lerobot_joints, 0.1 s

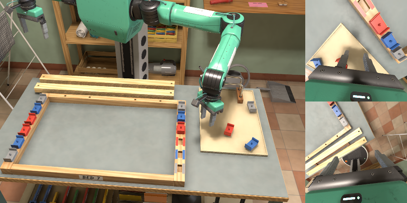R joints 115 36 -89 110 -66 97 -105, 486 -120 321, 0 0 -100, 0 -100 0, 110. L joints 70 94 -76 90 -88 84 -35, 431 696 93, 0 0 -100, -52 -86 0, 44. Torso joints 594. Base. Camera 1377 935 1012, -67 -35 -65, -46 89 0
{"right_j1.pos": 114.8, "right_j2.pos": 36.3, "right_j3.pos": -89.2, "right_j4.pos": 110.0, "right_j5.pos": -65.8, "right_j6.pos": 97.4, "right_j7.pos": -104.6, "right_grip.pos": 100, "left_j1.pos": 69.7, "left_j2.pos": 94.2, "left_j3.pos": -75.7, "left_j4.pos": 90.3, "left_j5.pos": -88.4, "left_j6.pos": 84.0, "left_j7.pos": -35.0, "left_grip.pos": 40, "t1.pos": 593.8, "forward.pos": 0.0, "left.pos": 0.0, "turn_left.pos": 0.0}

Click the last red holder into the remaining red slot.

{"right_j1.pos": 114.8, "right_j2.pos": 36.3, "right_j3.pos": -89.2, "right_j4.pos": 110.0, "right_j5.pos": -65.8, "right_j6.pos": 97.4, "right_j7.pos": -104.6, "right_grip.pos": 100, "left_j1.pos": 69.0, "left_j2.pos": 95.6, "left_j3.pos": -75.8, "left_j4.pos": 87.9, "left_j5.pos": -87.6, "left_j6.pos": 83.4, "left_j7.pos": -29.8, "left_grip.pos": 40, "t1.pos": 593.8, "forward.pos": 0.0, "left.pos": 0.1, "turn_left.pos": 0.0}
